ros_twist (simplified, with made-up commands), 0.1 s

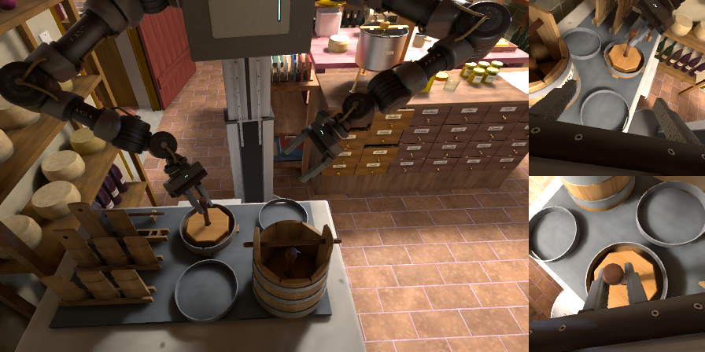R 421 -189 134, 43 41 -80, 69 -73 -1, 23. L 414 76 255, 11 -76 -64, -99 -14 0, 110. Base. Camera 973 -92 774, -71 10 -70, 16 99 -1

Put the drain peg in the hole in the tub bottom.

right_twist: {linear: {x: 0.000, y: 0.000, z: 0.000}, angular: {x: 0.00, y: 0.00, z: 0.00}}
right_gripper: {position: 0.000}
left_twist: {linear: {x: 0.000, y: 0.000, z: 0.000}, angular: {x: 0.00, y: 0.00, z: 0.00}}
left_gripper: {position: 0.110}
cmd_vel: {linear: {x: 0.000, y: 0.000}, angular: {z: 0.00}}
